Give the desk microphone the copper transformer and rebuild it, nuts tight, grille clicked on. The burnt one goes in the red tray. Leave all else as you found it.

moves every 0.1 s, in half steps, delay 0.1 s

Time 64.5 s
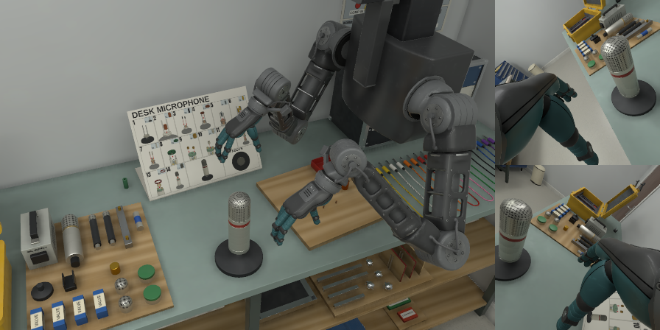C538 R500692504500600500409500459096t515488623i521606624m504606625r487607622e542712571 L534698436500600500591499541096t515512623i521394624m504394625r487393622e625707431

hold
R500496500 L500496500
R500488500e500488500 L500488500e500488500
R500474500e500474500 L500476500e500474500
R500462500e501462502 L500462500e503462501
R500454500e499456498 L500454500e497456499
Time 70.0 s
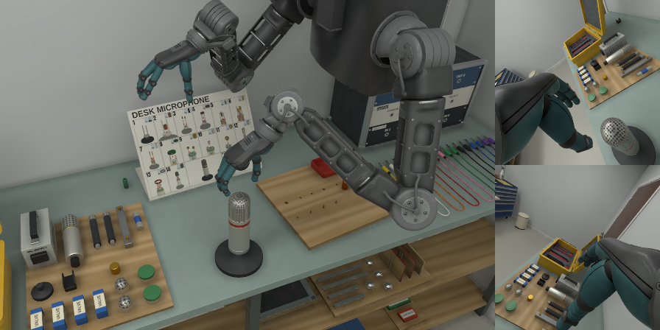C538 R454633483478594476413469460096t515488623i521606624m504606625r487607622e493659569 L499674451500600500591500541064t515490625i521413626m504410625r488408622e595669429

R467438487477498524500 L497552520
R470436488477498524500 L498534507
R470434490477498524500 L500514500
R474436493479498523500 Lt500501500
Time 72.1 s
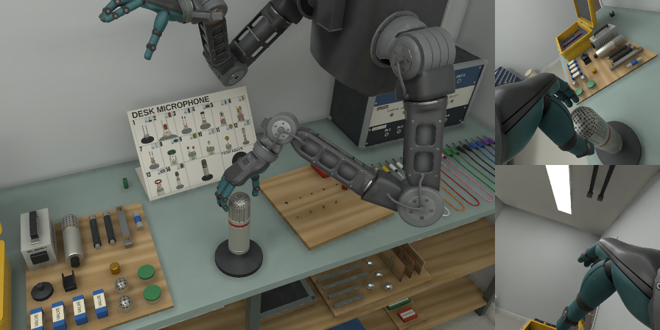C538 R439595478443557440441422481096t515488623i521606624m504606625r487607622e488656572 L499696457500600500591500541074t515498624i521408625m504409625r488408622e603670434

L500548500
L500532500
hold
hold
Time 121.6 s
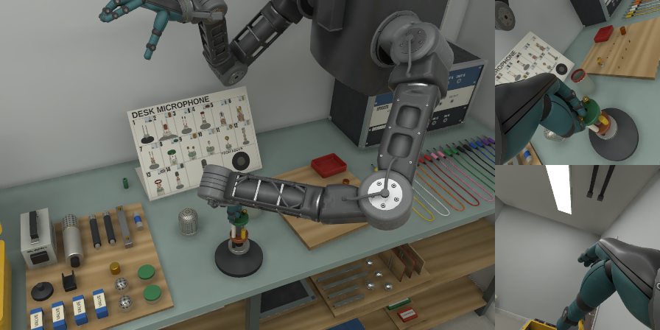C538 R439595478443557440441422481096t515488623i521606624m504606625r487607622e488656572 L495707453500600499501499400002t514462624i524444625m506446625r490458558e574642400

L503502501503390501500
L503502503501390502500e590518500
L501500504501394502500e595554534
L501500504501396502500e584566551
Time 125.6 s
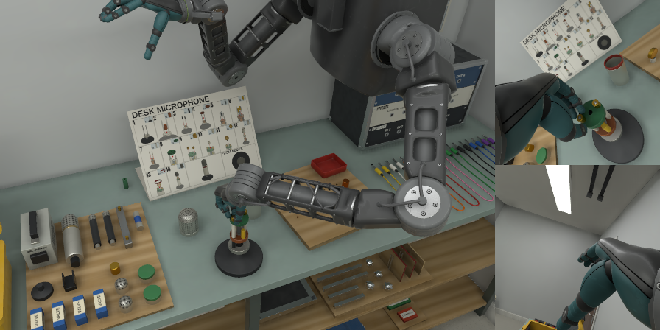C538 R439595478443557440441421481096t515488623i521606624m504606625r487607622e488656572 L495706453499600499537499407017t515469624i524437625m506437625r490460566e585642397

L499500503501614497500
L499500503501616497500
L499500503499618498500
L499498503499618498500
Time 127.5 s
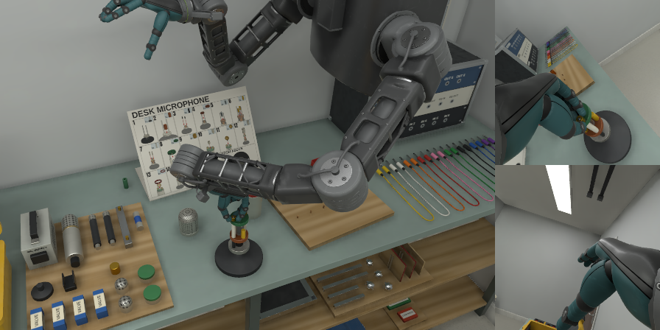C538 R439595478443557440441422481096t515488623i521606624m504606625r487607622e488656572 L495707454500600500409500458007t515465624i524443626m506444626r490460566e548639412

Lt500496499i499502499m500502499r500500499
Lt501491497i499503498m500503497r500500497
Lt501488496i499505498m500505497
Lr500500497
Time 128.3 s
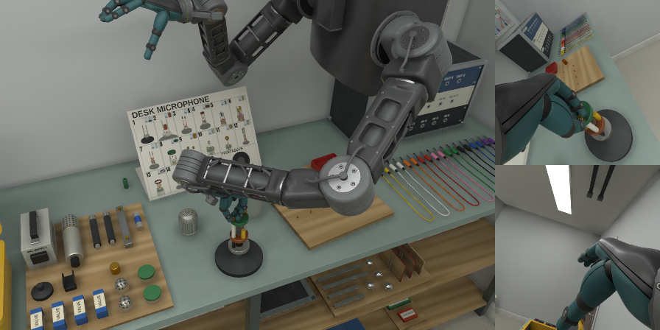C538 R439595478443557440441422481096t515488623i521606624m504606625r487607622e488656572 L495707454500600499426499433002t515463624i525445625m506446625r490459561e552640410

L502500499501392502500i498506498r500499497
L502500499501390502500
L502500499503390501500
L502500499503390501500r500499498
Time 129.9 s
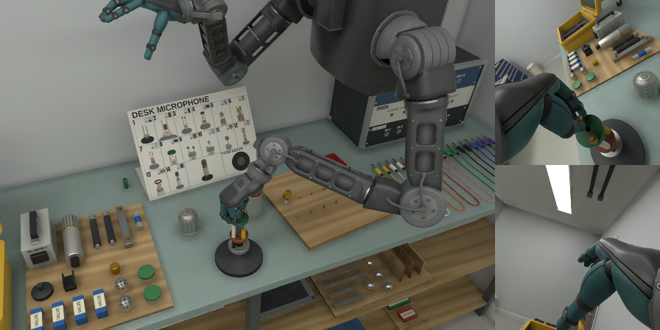C538 R439595478443557440441422481096t515488623i521606624m504606625r487607622e488656572 L496707454500600501578500563002t515463624i524445625m506447625r490457556e601672439

L501500502499390498500e433528605
L500498500499390498500
L501498502499406498500
L501500502497446499500m501502499e457502549
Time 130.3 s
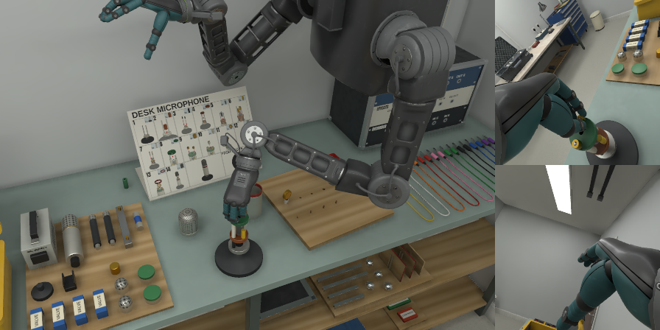C538 R438595478443557440441421481096t515488623i521606624m504606625r487607622e488656572 L496707455499600501522499597001t515463624i524445625m505448625r490457556e591676455

L500500500497482499500
hold
hold
L500500500500504500500t502491497i498507498
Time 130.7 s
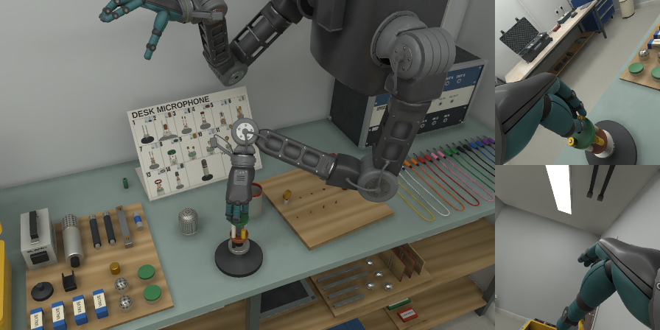C538 R439595478443557440441422481096t515488623i521606624m504606625r487607622e488656572 L496707455500600500507500600001t515462624i524445625m506447625r490457556e586676461

L500498500500506500500t501496499i499503499m500501500
L500498500500508500500t500501500i500499500m500499500
L499498498500516500500t500503500i500497500m500497500
L499498498500552500500t500505500i500496500m500495500
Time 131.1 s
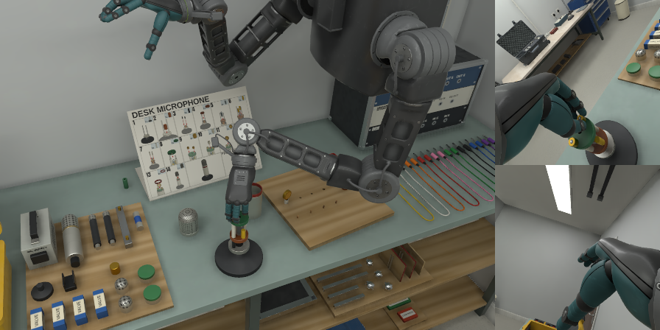C538 R439595478443557440441422481096t515488623i521606624m504606625r487607622e488656572 L496707455500600500514500599005t515464624i525443626m506446625r490457556e587677459

L501498497500590500500t500507500i500494500m500490500r500502504
L503498497500610500500t500504500i499495500m500490500r500501505e568478382
L502498499500614500500i499497500m500495500r500501505
L497498499500616500500r500501505
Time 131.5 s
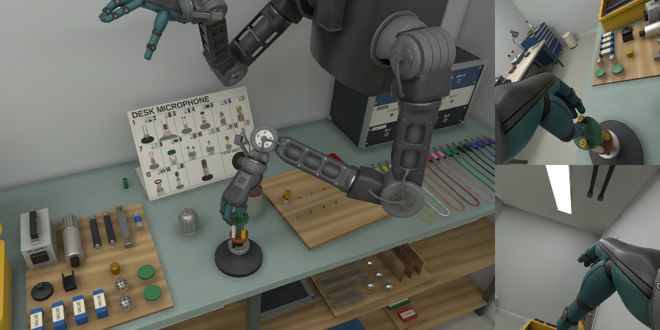C538 R439595478443557440441422481096t515488623i521606624m504606625r487607622e488656572 L496707454500600500566500575018t515470624i524437626m506436625r490458560e596675445

L498500501500618500500r500501504e532434366
L500500500500616500500m500501500r500501504
L499500498502614499500
L499500498502610499500
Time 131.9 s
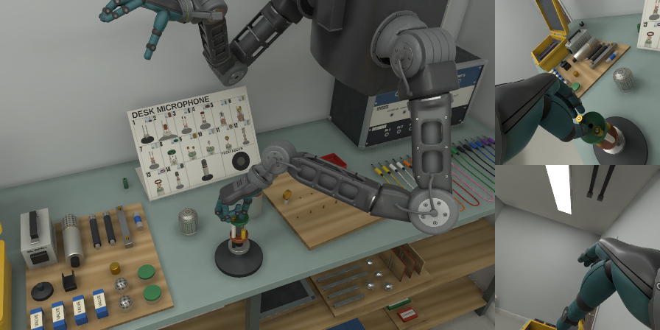C538 R439595478443557440441421481096t515488623i521606624m504606625r487607622e488656572 L496707454500600499600500504018t515470624i524437626m506437625r490459565e603663419

L499500496503604501500
L497498499503600501500
L496498500502598499500e437448453
L496498500502600499500e421448462
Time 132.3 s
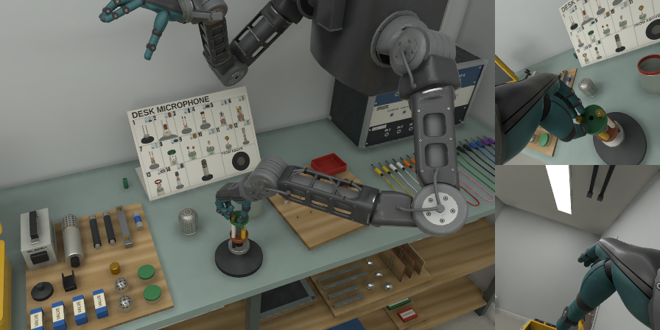C538 R439595478443557440441421481096t515488623i521606624m504606625r487607622e488656572 L496706454499600499578500437018t515470624i524437626m506437625r490459566e596648402

L499500496501604497500
L499500496502608499500
L497500503502612499500
L497498503501616497500e396498531
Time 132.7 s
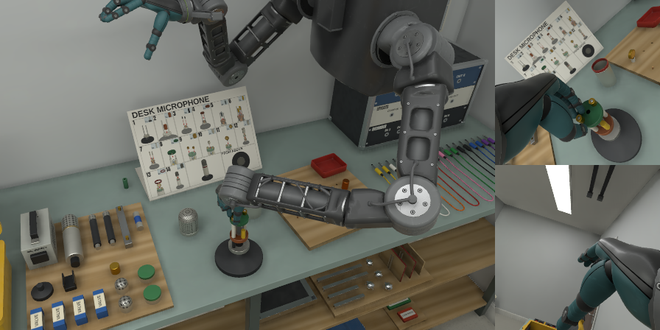C538 R439595478443557440441422481096t515488623i521606624m504606625r487607622e488656572 L495707453499600499506499400018t515470624i524437626m506437625r490459566e576642400

L497498503499616498500
L499498503499616498500
L499500503499616498500
L499500503499608498500
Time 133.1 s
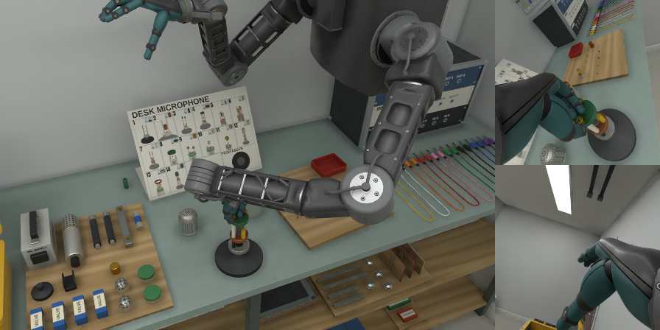C538 R439595478443557440441422481096t515488623i521606624m504606625r487607622e488656572 L495706454499600500440500420018t515470624i524437626m506437625r490459566e561642405

L499500503497580499500e441484529
L500502500497548499500
L499502498497522499500
hold
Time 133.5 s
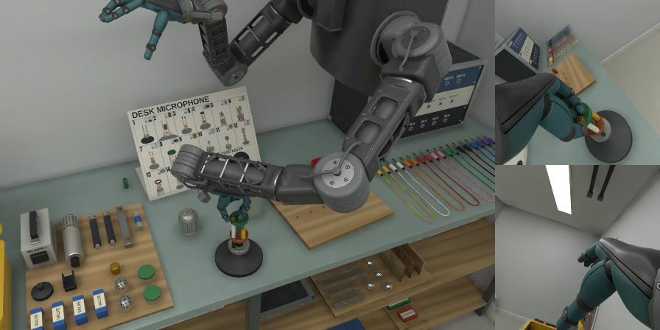C538 R439595478443557440441421481096t515488623i521606624m504606625r487607622e488656572 L495707454499600500409500458018t515470624i524437626m506437625r490459566e549639411

hold
hold
Lt500495500i500506500m500505500
hold
Lt500495500i500507499m500505500
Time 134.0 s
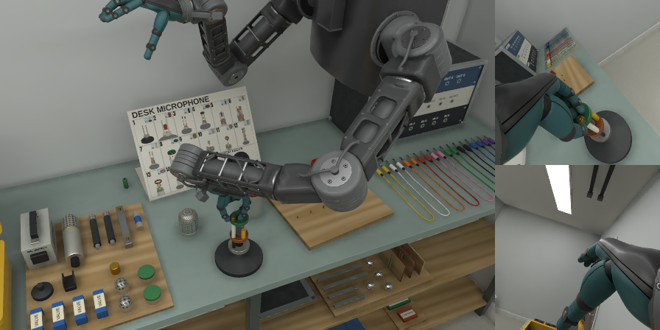C538 R439595478443557440441422481096t515488623i521606624m504606625r487607622e488656572 L495707454500600500409500459016t515469624i524438626m506438625r490459566e548639412

Lt500496500i500507499m500505500
Lt500501500i500506500m500505500
Lt500501500i500501500m500505500
Lt500498499i499502499m500501499
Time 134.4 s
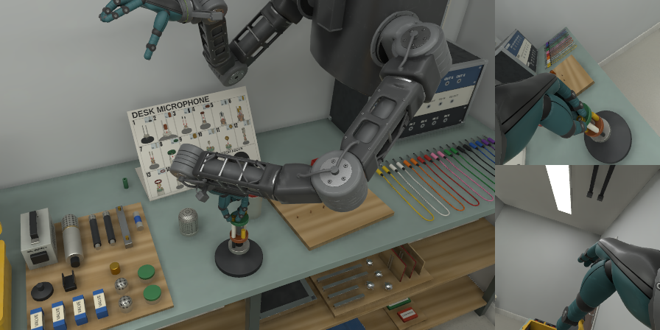C538 R439595478443557440441422481096t515488623i521606624m504606625r487607622e488656572 L495707454500600500409500459006t515466625i524445626m507445626r490459566e548639412

Lt500492498i499504498m500501499r500500499
Lt500489497i499506498m499502498r500500497
Lm499503498
L500500500500486500500m500504498r500500497
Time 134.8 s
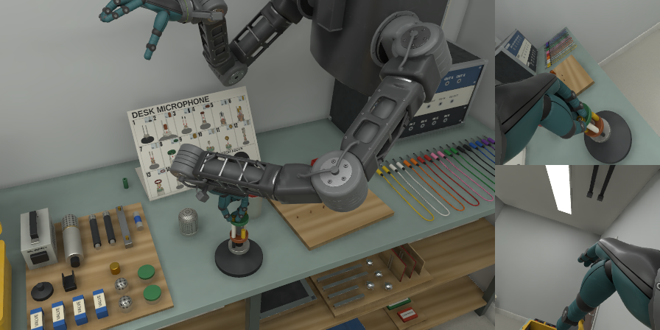C538 R439595478443557440441422481096t515488623i521606624m504606625r487607622e488656572 L495707454500600500409500459004t515464624i524445626m506445625r490459565e548639412

L500500500500448500500t501492498m500503499r500500497
L500500500500412500500
L501500497500394500500r500500497
L501500497501392502500t502491497i498505498m500504498e586508456
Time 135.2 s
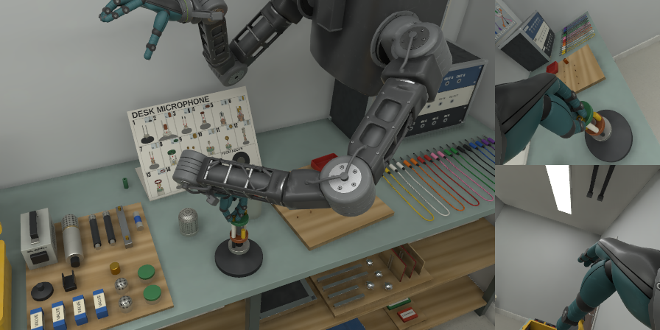C538 R439595478443557440441422481096t515488623i521606624m504606625r487607622e488656572 L495707454500600499433500425003t514464624i525446626m506445625r490459561e558642407

L502500499501392502500t503490497i498506498r500499497
L502500499503390501500t503489497m500505498
L502500499503390501500r500499498
L502500499500392500500r500499498
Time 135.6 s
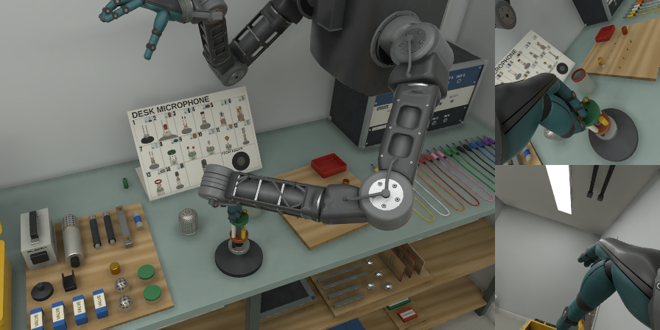C538 R439595478443557440441422481096t515488623i521606624m504606625r487607622e488656572 L495707454500600499494499400003t514463624i524446626m506445625r490459558e572642401

L503500501500394500500i498507497
L501500502501396502500m499506497r500499499e585526510
L501500502501398502500e589560543
L503500501501398502500e579570560
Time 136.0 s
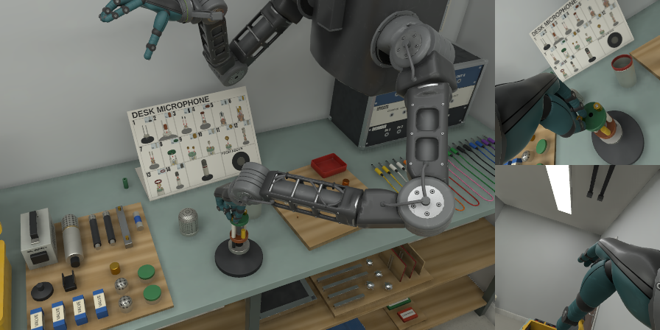C538 R439595478444557440441422481096t515488623i521606624m504606625r487607622e488656572 L495707453501600500570499428003t514463624i524446625m506445625r490457556e593647401

L503500501498394501500
L503500501498392501500
L501500502498390501500
L501500502498388501500
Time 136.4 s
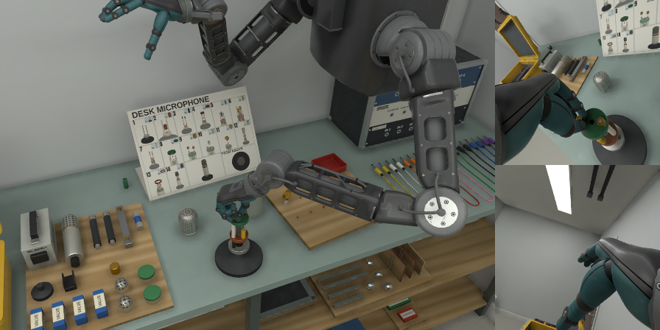C538 R438595478443557440441422481096t515488623i521606624m504606625r487607622e488656572 L496707454501600501600499493002t514463624i524446625m506445625r490457556e603661416

L501498502498388501500
L503498501498388501500
L502500499498388501500t504489496m500505498
L503500501497388499500e440534617
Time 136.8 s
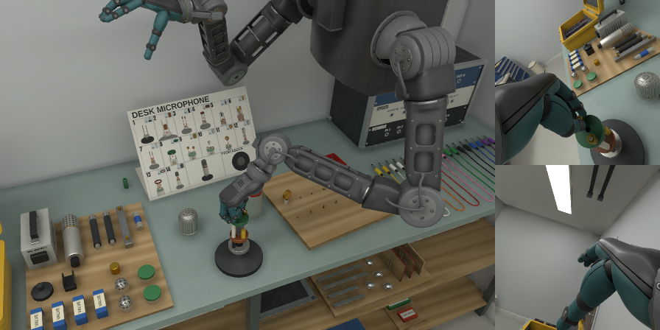C538 R439595478443557440441422481096t515488623i521606624m504606625r487607622e488656572 L496707454500600501582499557002t514463624i524445626m506446625r490457556e601671435

L501500502499390498500e425520602
L500498500499396498500t502491497m500503499
L501498502499428498500t502489497i498509497
Lt502491497i498507497m500502499
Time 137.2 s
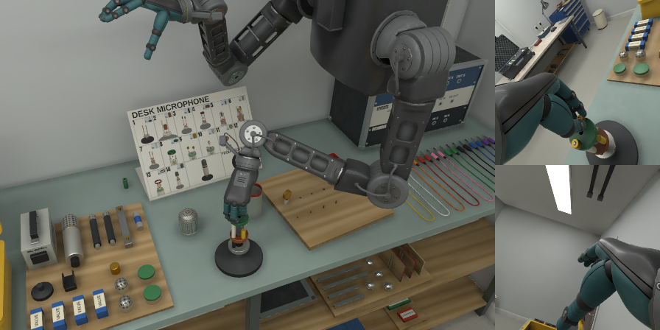C538 R438595478443557440441422481096t515488623i521606624m504606625r487607622e488656572 L496707455499600501520499598002t515463624i524445626m506447625r490457556e589676457

Lt502493498
Li498507498m500502499
Lt502491498
Lt501495499i499504499
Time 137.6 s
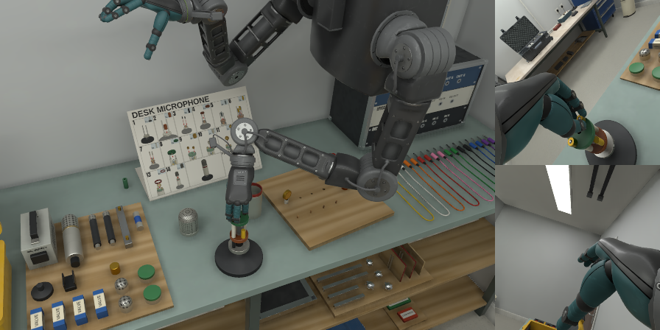C538 R438595478443557440441422481096t515488623i521606624m504606625r487607622e488656572 L496707455500600500507500600002t515463624i525445626m506446625r490457556e586676461

L500500500500504500500t500499500i500500499m500501500
L500500500500508500500t500502500i500498500m500498500
L502498499500510500500t500504500i500496500m500496500
L500498500500528500500t500507500i500493500m500492500r500501502
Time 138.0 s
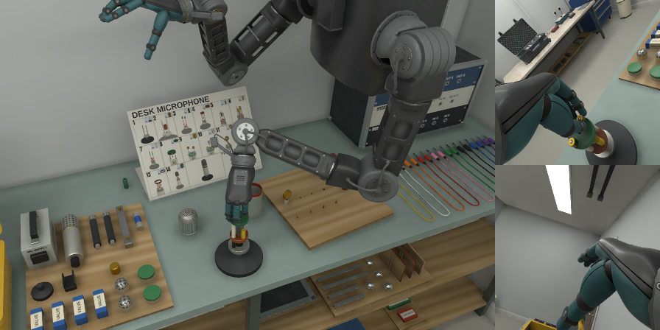C538 R439595478443557440441422481096t515488623i521606624m504606625r487607622e488656572 L496707455500600500510500599005t515464625i525443626m506445625r490457556e586676461

L499498498500568500500i500493499m500492500r500501505e544496432
L501498497500600500500t500502499i499496499m500495500r500503506
L503498497498614501500i499499500r500502506
L500500500500616500500t500499500r500501505e559458370
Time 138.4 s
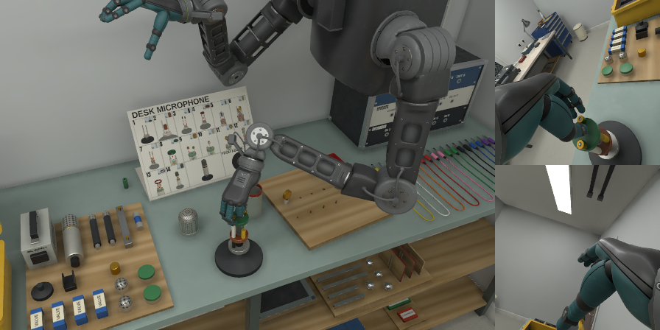C538 R439595478443557440441422481096t515488623i521606624m504606625r487607622e488656572 L496706454501600500556500583018t515470624i524437625m506437625r490460561e594675449

L500500500500616500500r500500504
L499498498500616500500
L500500500503616501500
L497498499503614501500
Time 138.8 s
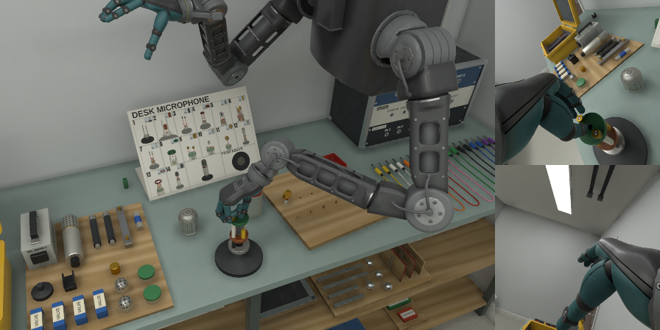C538 R439595478443557440441422481096t515488623i521606624m504606625r487607622e488656572 L496707454501600499599499516017t515469625i524437626m506437625r490460566e603665424

L497498497503608501500
L497500497502602499500
L497500499502600499500
L497498499504602499500e428442453
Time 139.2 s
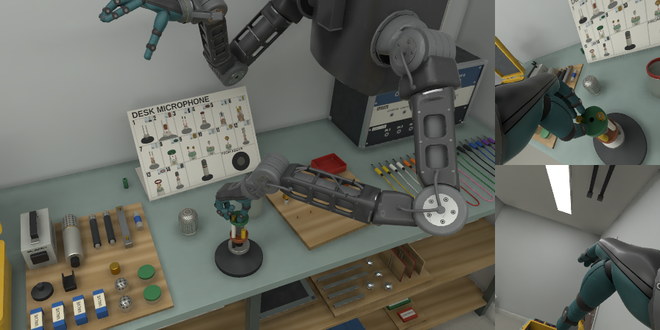C538 R439595478443557440441421481096t515488623i521606624m504606625r487607622e488656572 L496707454500600499584499446017t515469625i524437626m506437625r490460566e598650404

L497498499504604499500e416450466
L496498495502606499500
L496498501502612499500
L497498503502616499500
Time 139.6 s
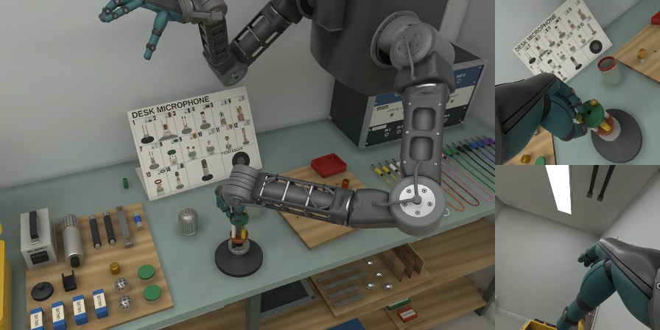C538 R439595478443557440441421481096t515488623i521606624m504606625r487607622e488656572 L495706453500600499527499404017t515469625i524437626m506437625r490460566e583642398

L496498501502616499500
L498498501500616500500
L500498504499616498500e400484541
L497498503499614498500
